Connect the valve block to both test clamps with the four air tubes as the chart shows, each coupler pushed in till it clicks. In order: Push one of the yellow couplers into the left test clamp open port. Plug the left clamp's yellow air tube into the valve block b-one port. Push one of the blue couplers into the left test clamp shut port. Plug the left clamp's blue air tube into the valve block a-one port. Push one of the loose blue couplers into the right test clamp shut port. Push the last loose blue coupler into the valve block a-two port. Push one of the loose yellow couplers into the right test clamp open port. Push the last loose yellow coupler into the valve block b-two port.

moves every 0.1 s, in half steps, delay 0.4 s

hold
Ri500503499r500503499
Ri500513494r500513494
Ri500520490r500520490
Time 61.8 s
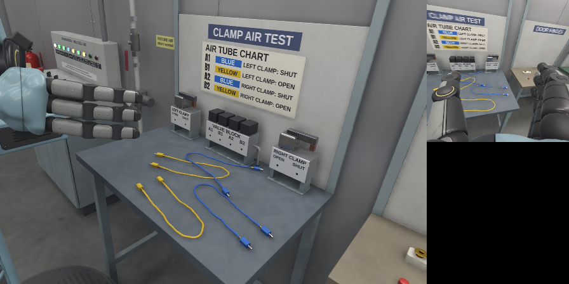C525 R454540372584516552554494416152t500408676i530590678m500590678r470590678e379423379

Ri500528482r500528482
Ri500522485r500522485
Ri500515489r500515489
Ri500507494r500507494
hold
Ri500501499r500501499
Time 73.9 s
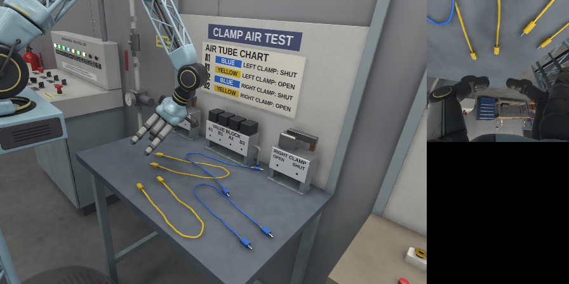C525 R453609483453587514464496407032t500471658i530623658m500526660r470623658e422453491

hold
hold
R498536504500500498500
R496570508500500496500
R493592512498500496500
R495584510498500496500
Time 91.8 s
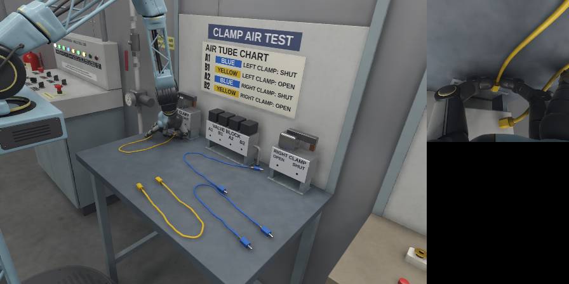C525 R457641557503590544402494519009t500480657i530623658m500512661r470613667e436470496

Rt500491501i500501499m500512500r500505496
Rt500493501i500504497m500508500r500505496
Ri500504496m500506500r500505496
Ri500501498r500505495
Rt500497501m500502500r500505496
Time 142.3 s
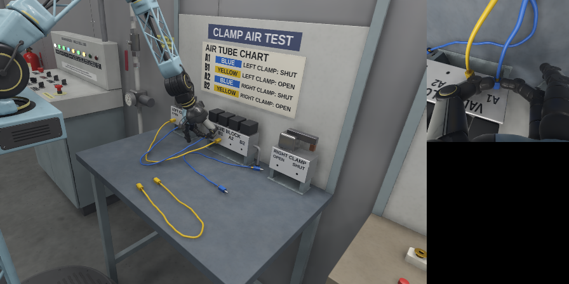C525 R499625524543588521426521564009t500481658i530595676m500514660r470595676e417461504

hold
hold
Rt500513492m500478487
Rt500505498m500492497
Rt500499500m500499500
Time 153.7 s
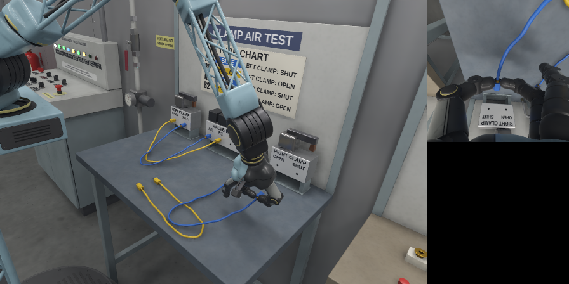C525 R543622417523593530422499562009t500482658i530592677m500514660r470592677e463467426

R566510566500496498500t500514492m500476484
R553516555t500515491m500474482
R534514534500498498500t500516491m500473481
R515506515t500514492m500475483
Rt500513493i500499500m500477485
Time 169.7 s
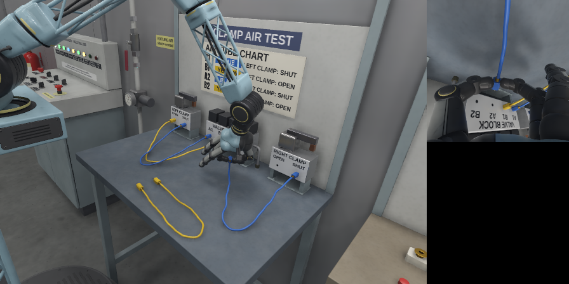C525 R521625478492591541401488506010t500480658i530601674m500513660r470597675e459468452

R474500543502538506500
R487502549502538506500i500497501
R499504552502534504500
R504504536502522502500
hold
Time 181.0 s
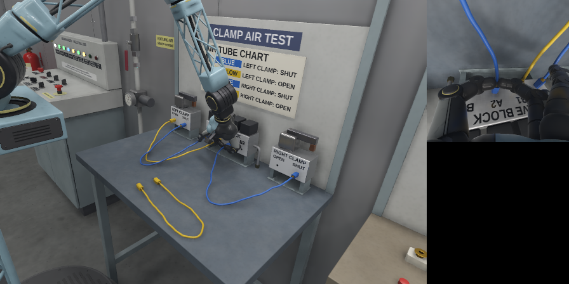C525 R517625501512589545423480560000t500485658i530608669m500508660r470608669e453463459

Rt500507495i500504497m500489492r500504498
Rt500497499i500514491m500504497r500512492
R500498500t500490500i500516489m500514500r500518487
Rt500489500i500514489m500516500r500514489
R500500500t500490500r500509493
Rt500495500m500506500
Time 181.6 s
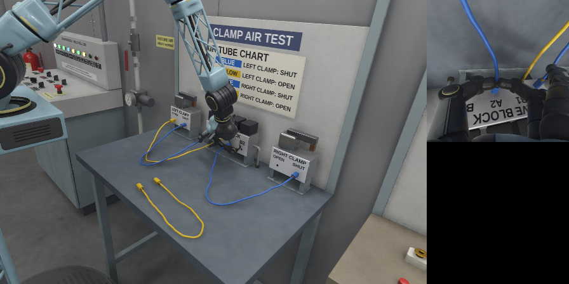C525 R517625501511589545423479560000t500485658i530607670m500508660r470608670e453463460

Rt500499500i500505496m500501500
hold
hold
hold
hold
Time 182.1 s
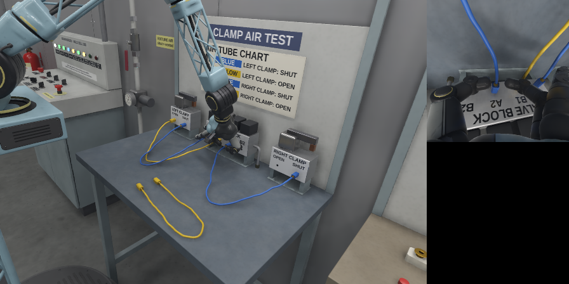C525 R517625501511589545423479560027t500474657i530620661m500524660r470625657e453463460

hold
R500498502
R500494500
R492478492
R481460481500496500500t500498500m500501500
R468460472500482498500t500497500m500503500
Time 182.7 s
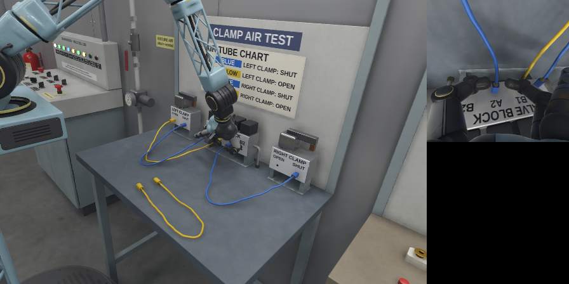C525 R517625501511589545423479560026t500474658i530625657m500523660r470625657e453463460

R456474463500470496500
R452492461500464496500
R450500461500462498500
R452502461500462498500
R452506461500462498500
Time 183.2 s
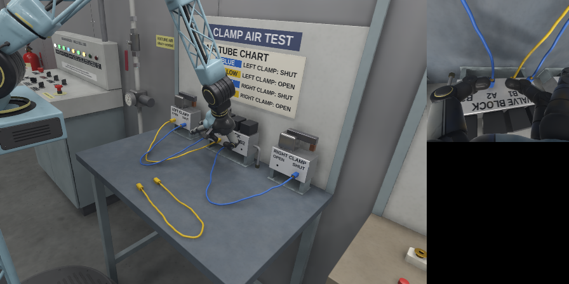C525 R511618496508589546416481551030t500473658i530625657m500526660r470625657e449456456

R452508461500462498500
R450508461500462498500
R452508463500464496500
R452508461500464496500
R450508463500464498500e505500478
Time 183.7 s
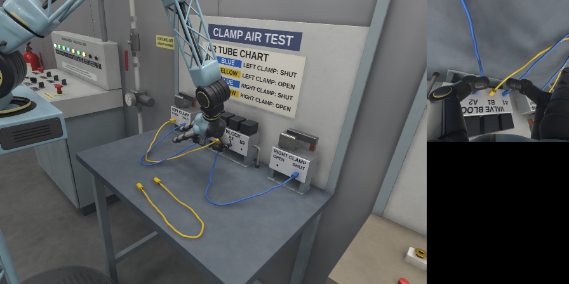C525 R498618486496589546403484521031t500472658i530625657m500526660r470625657e449455450

R452508463502462498500
R452508461502462498500
R452508461502462498500
R452508463502464498500
R450508463502464498500
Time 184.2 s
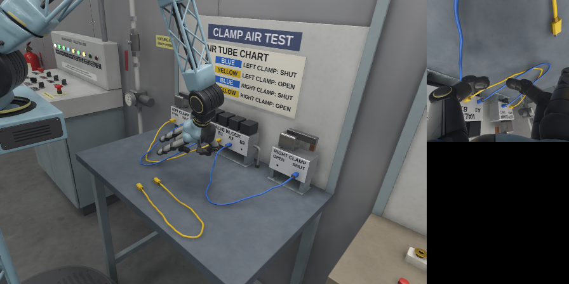C525 R485621476484589544401488488031t500472658i530625657m500526660r470625657e450454444

R452508463502464498500
R452508463502462498500
R450512463502462498500
R448514461502464498500
R446520461502466498500
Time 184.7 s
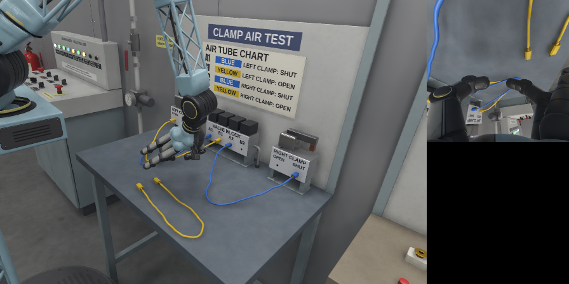C525 R472623466473588538411492456031t500472658i530625657m500526660r470625657e450454440

R452520463502470498500
R469514476500480500500
hold
hold
hold
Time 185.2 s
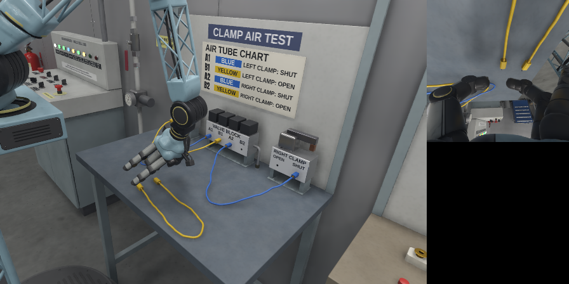C525 R459627456465588531429496430031t500472658i530625657m500526660r470625657e452455437

R498528506496502496500t500501500m500499500e514516501
R493554512492502492500e526532505
R493562512492502494500
R496548508494500496500m500499500
R498536502
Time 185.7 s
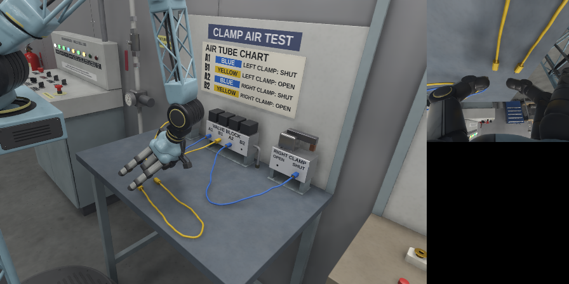C525 R457629455464589529431496428031t500472658i530625657m500526660r470625657e453456438

R498528500
R500518498
hold
Rt500502501m500497500
Rt500503501m500495500
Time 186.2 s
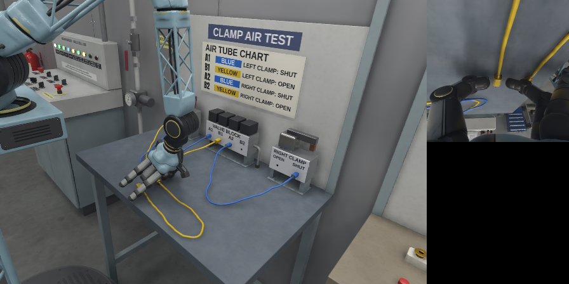C525 R456642457467591525431495428029t500473658i530625657m500525660r470625657e460465439

Rt500503501
Rt500503501m500495500
Rt500503501m500495500
Rm500495500
Rt500503501m500495500
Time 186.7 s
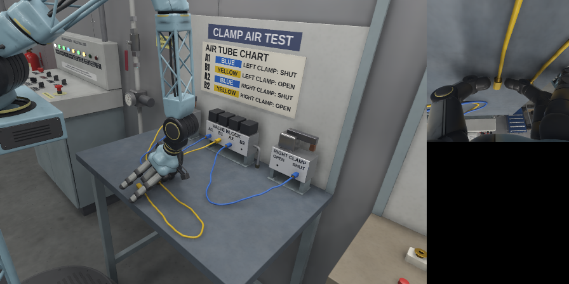C525 R457642457468591525431495428023t500475657i530625656m500521660r470625657e460465439

Rt500503501m500495500
Rt500504501m500495500
Rt500501500i500499501m500497499
Rt500503498i500495504m500493495r500496503
Rt500506497i500493506m500488492r500492506
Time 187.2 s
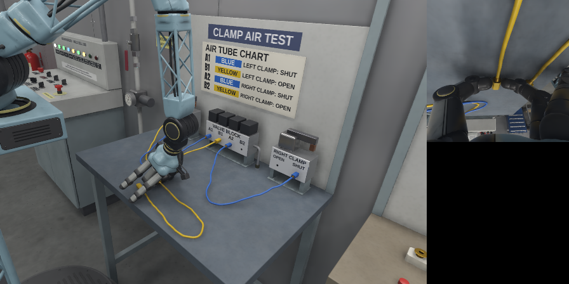C525 R457642457468591525431495428014t500478657i530625656m500515660r470625657e460465439

Rt500507496i500493506m500487492r500492507
Rt500508497i500493506m500487493r500492506
Ri500493506m500487494r500492506
Rr500492506
Ri500493506r500492505
R500494502t500512494i500492506m500480488r500492505
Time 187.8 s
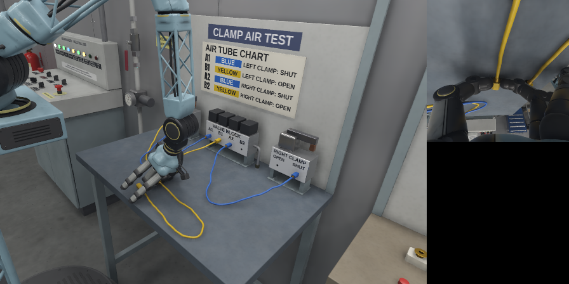C525 R457642457467591525431495428010t500479656i530624658m500513659r470618663e460465440

R500480502t500516492m500475484r500495503
R512460509502508498500i500492506r500494503
R531444520502520498500i500492506m500476485r500495503
R548440531500530498500t500513494i500492505m500480488r500495503
R560442537500536498500t500514493i500492505m500477486r500495502
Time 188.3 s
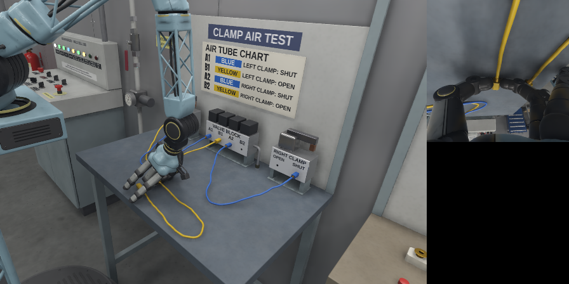C525 R457641457467591524431494428010t500480657i530620661m500513659r470605671e459464440

R568450536500540498500t500516492i500492505m500475484r500498501e472468500
R575458526500540498500t500517491i500492505m500474483r500499500e480478495
R579470517500540498500i500492505r500498501
R584476509500540498500i500493504r500498501
R584482503500540498500m500473482r500497501
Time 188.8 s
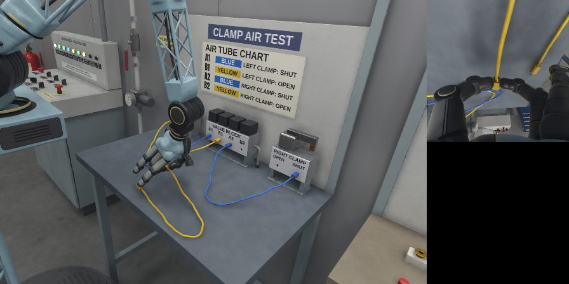C525 R467627464475592531416496446009t500480657i530607670m500513660r470598675e450453442

R584488499500540498500
R586490497500540498500
R588490497500540496500
R588490495500540496500
R586492495500540496500
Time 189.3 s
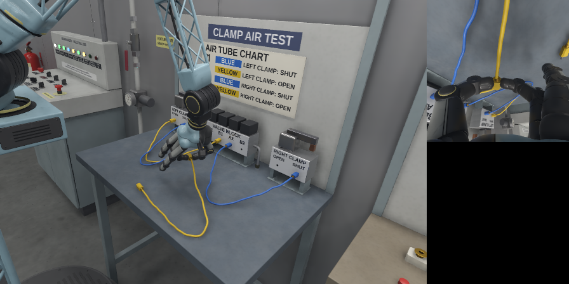C525 R489620466488592537402496479009t500481657i530598675m500513660r470595676e449452442

R587492491498540498500
R587494485498540498500e512514507
R587494481498540496500e514516503
R588498471498540496500e516518503
R586500465498540498500e518522507
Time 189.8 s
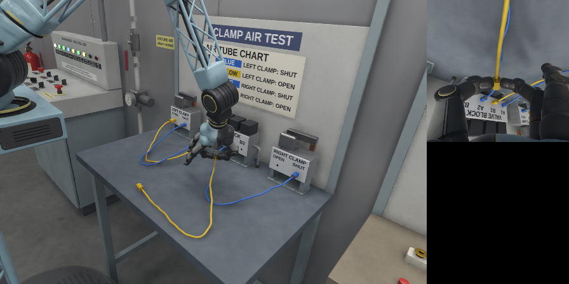C525 R512618465503592539401497515009t500481657i530597676m500513660r470595676e451455444

R586500461498540498500
R584508461498538498500
R584518471498534496500
R571532490498526498500
R553540511498516498500
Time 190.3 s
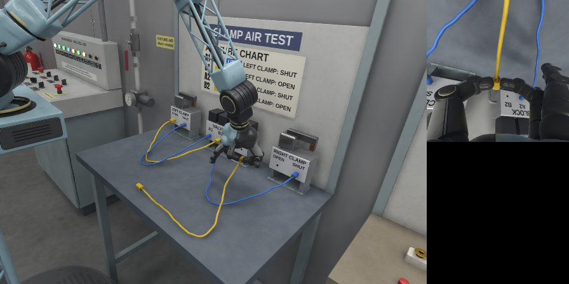C525 R535617458517592534413498549009t500481657i530597676m500513660r470595676e456461446

R531534520498508498500
R513518511
hold
Rt500513493i500499500m500477487r500498501
Rt500510495i500497501m500482491r500495502
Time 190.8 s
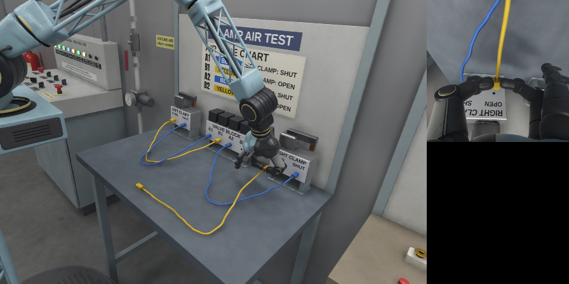C525 R553624455525593528427499568009t500481657i530597676m500513660r470595676e463472452

R504500506500498498500t500507497i500497501m500487494
R511498515502498496500i500497501m500487493r500499500
R519498519502498496500t500508496r500502499
R521496521502496496500
R517496521
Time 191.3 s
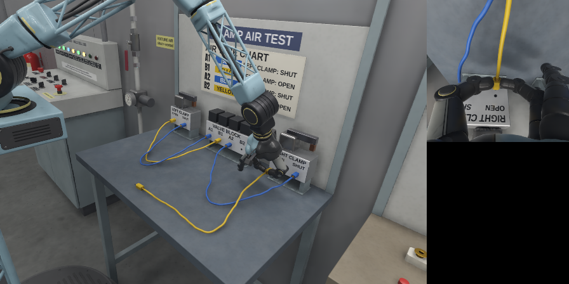C525 R554625456526593528427500568009t500480657i530595676m500513660r470592677e463473452

R513498515502500498500i500501499r500502499
R511500513
R511500511e504506498
R507500510
R506498506
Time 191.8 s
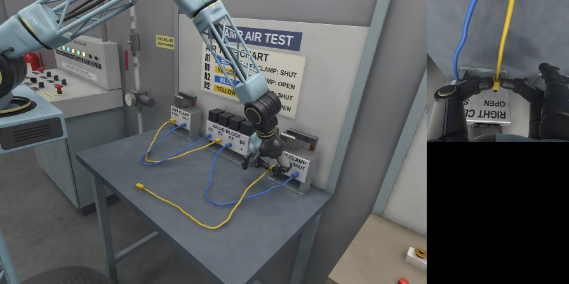C525 R558624460528591530425501567010t500480658i530593677m500513660r470593677e464475453

R508498506t500510495m500484491
R508500508t500511494m500482489
R508500508t500513493m500479487
R508498508t500515491m500477485
R509498511t500516491m500475484
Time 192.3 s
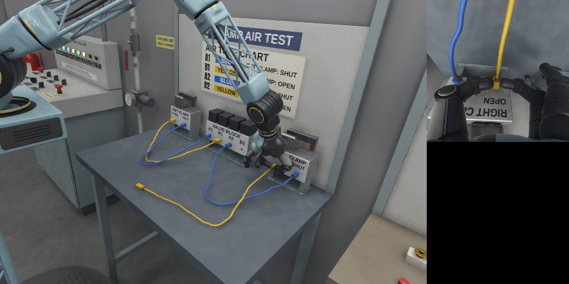C525 R560624462528591530426501567010t500480658i530594676m500513660r470594676e464476453

R511498513t500516490m500473482
Rt500516491
hold
R509498511
hold
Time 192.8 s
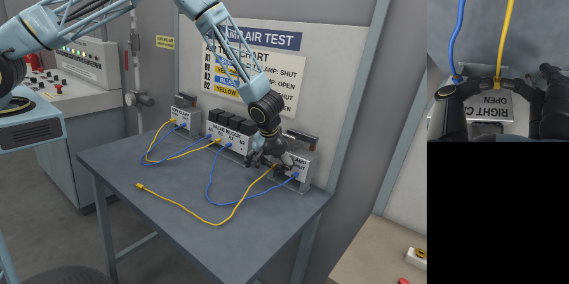C525 R561624463528591530426501567009t500481657i530594676m500513660r470594676e465477454

hold
R507500510500502500500
R506500508
R506502508500502500500
R506502508
R506500508
R506498508
R506498508
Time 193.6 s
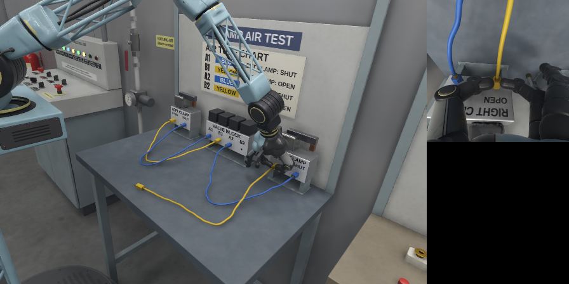C525 R561624463529591530427501568009t500481657i530594676m500513660r470594676e465477454

hold
R506500508
hold
R508500508
hold
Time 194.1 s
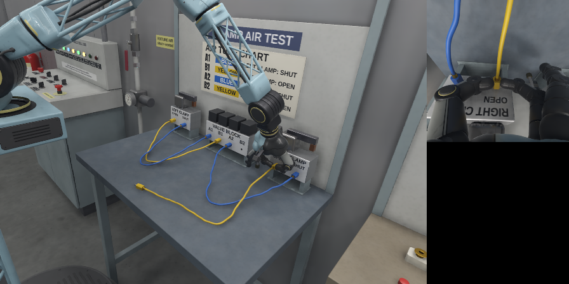C525 R562625464529591530427500568009t500481657i530594676m500513660r470594676e465477454

hold
R500498504
R496498500
R496500498
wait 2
Rt500508496m500485492
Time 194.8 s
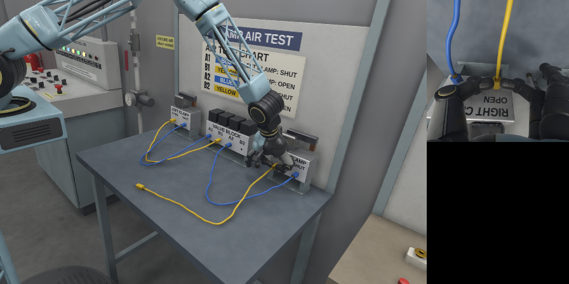C525 R562625464529591530427501568009t500481657i530594676m500513660r470594676e464476454

Rt500499500m500499500
R498498500m500500501
Rm500501500
Rt500500499
R500500500t500499499i500502499m500501499r500502499
Rt500495500i500504498m500505499r500504498
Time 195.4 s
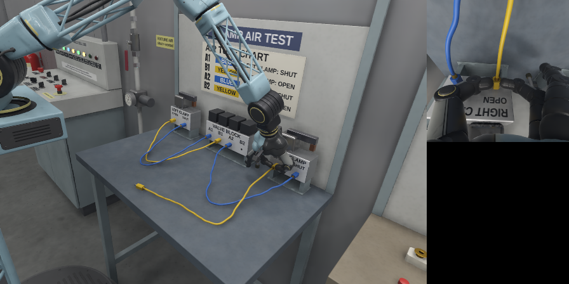C525 R561625464529591530427501568012t500479658i530594676m500514661r470594676e464476454

Rt500492500i500517491m500510499r500515492
Rt500494500i500520489m500509499r500517491
Rt500498501i500517490m500505500r500521487
Rt500501500i500513491m500501500r500517488
Rt500502500i500511492r500512491
Rt500502500
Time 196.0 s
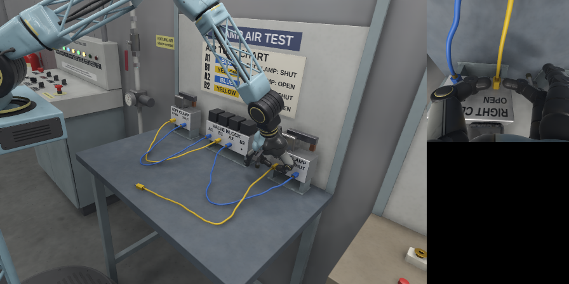C525 R561624464529591530427501568027t500473657i530608669m500523660r470606670e464476454

Ri500505496r500503497
R502500502
Ri500501499
R494486498
R483464489500498500500
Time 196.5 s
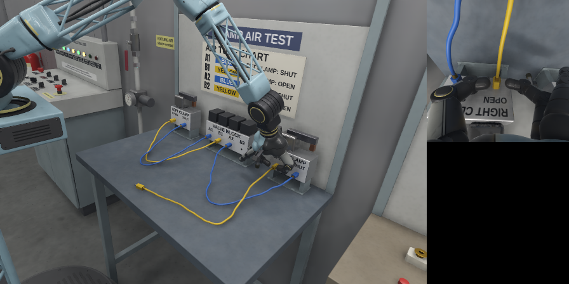C525 R561624464529591530427501568026t500474657i530624658m500524660r470624658e464476454

R467456482500488500500t500497500i500502498m500503500r500500501
R447468483500474502500
R437486486502464502500r500501500
R435496488502460502500m500501500e493474454
R433500486502460502500
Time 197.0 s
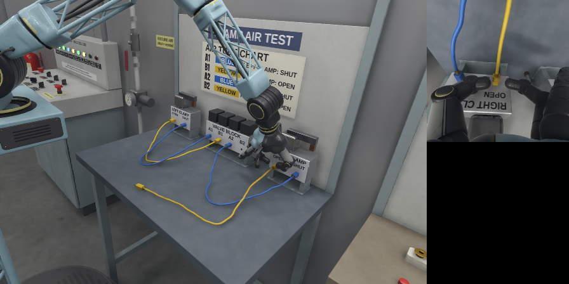C525 R558619462528591531425501566027t500474658i530623659m500524660r470624657e462471453

R433502486502460502500
R432506490502460502500r500502498
R433506488502460502500
R433506488502460504500
R435506488502460504500
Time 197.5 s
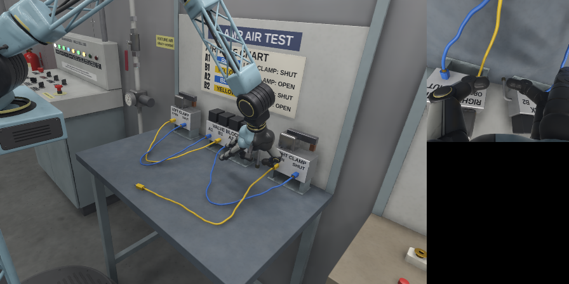C525 R541617459516591539407500537032t500472658i530623659m500527660r470623659e459464443

R434506490502460504500
R434506490502460502500
R435506488502460502500
R432506490502460502500
R434504490500460502500
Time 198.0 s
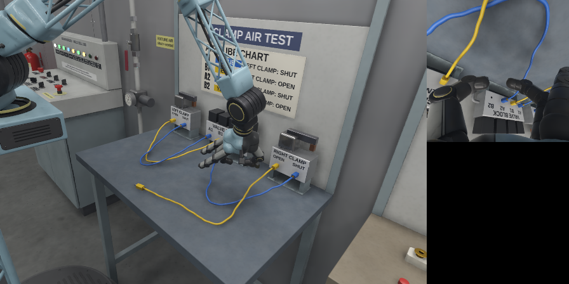C525 R524619457500591542400499502032t500471658i530623659m500527660r470623659e458462438

R432504490500460504500e496494494
R434504490500462504500
R434506490502462504500
R434506492502460502500
R432506492500460502500
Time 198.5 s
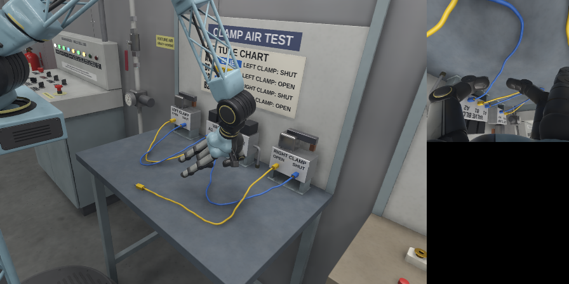C525 R506620454485590540406499467032t500471658i530623659m500527660r470623659e456460436

R434504490498460502500
R434504490498462504500
R434506492500462504500e493496526
R434506492500460504500e489498547
R434504492500460504500e486500567
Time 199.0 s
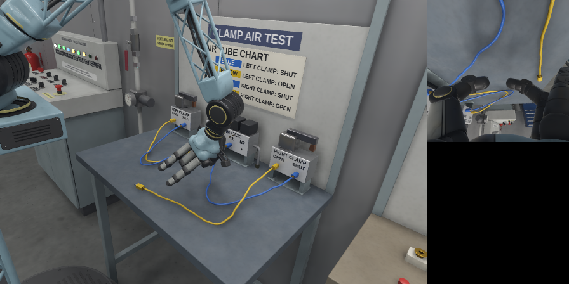C525 R489622452471590533423498436032t500471658i530623659m500527660r470623659e455458436

R434504494498460502500e481500579
R432506492498460502500e480500571
R432506492498460502500e478502567
R432506492498462502500e476504573
R430508492498462504500e474506577
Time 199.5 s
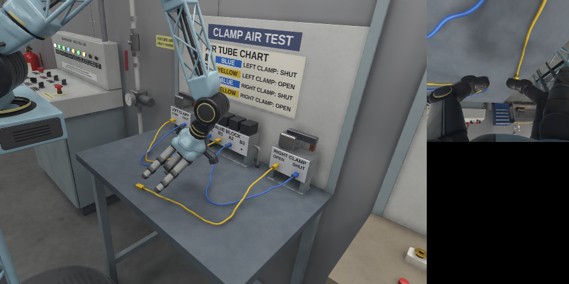C525 R471623449460589520450497414032t500471658i530623659m500527660r470623659e452457449

R428514492498462504500e476512573
R430520490498464502500e478516569
R446518493500472500500e485512549
R472510498e495506524
Re500504508
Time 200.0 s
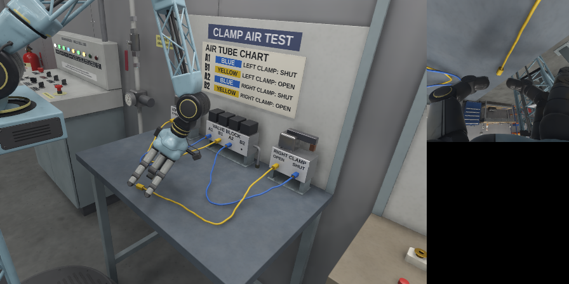C525 R453626447454589505482496402032t500471658i530623659m500527660r470623659e446458466

R502500498498500502500
hold
hold
R494528504500500494500t500501500i500502498m500499500r500502498
R490554505499500488500t500503499i500500499m500495498r500500499
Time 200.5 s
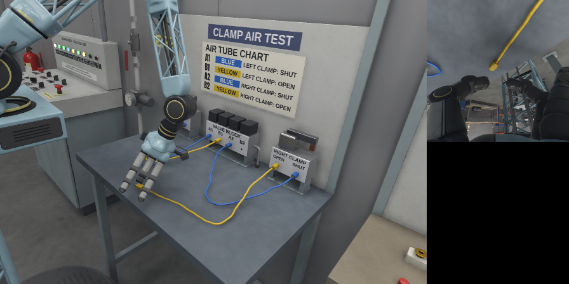C525 R446628446453588499495496400032t500471658i530623659m500527660r470623659e444459472

R490560505499498490500t500501500i500502498m500499500r500502498
R494548504500498492500t500503499i500501499m500495498r500501499
R496536500t500500501i500503497m500501501r500503497
R498528500i500505496r500505496
R500516500
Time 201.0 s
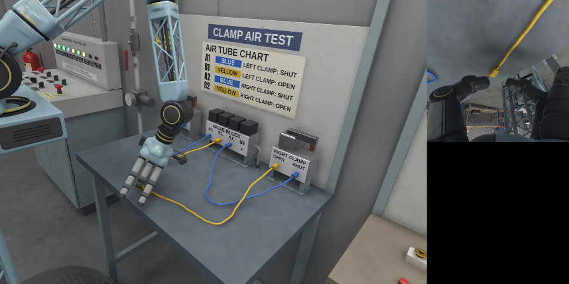C525 R445637447457590497495495400028t500473657i530620661m500524659r470620661e448464474

Ri500507494
Rt500503501i500503497m500497500r500503497
Rt500504501m500495500
hold
Rt500503501m500495500
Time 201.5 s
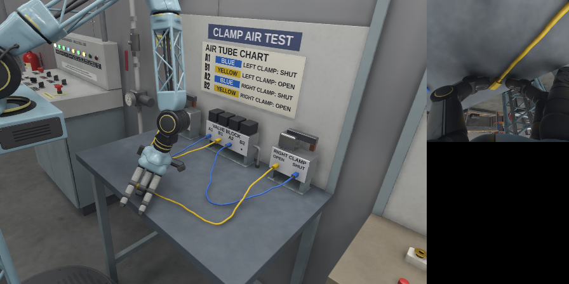C525 R444642447460591498495496400027t500474657i530623658m500525660r470622659e451468473

Rt500502501m500495500
Rt500502501m500495500
Rt500503501m500500501
Rt500501499i500498502m500496498r500503497
Rt500504498i500493506m500491495r500499501
